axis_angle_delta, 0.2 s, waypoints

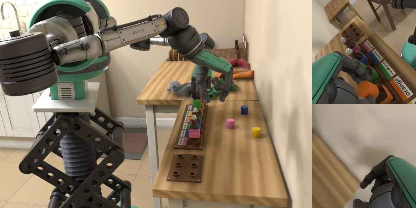R 404 -330 253, 0 1 -100, 100 0 0, 11, tips 15 29 124, 15 65 126, 6 44 74, -10 40 66, -21 39 60. L 452 81 113, -1 0 -100, 42 91 0, 24, tips 16 -27 124, 24 -65 126, 6 -66 125, -10 -40 63, -21 -39 57. Camera 199 -1050 524, 7 93 -35, 99 -10 -7

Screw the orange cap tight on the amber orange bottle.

right position: 0.0 0.0 0.0; gripper: 1.0; thumb: 0.0 0.0 0.0; index: -0.1 0.0 -0.1; middle: 0.0 0.0 0.0; ring: 0.0 0.0 0.0; little: 0.0 0.0 0.0
left position: 0.0 0.0 0.0; rotation: 0.00 0.00 -1.00 20.0; gripper: 0.9; thumb: -0.1 -0.3 -0.1; index: 0.0 0.2 -0.1; middle: 0.0 0.0 -0.1; ring: 0.0 0.0 0.1; little: 0.0 0.0 0.1
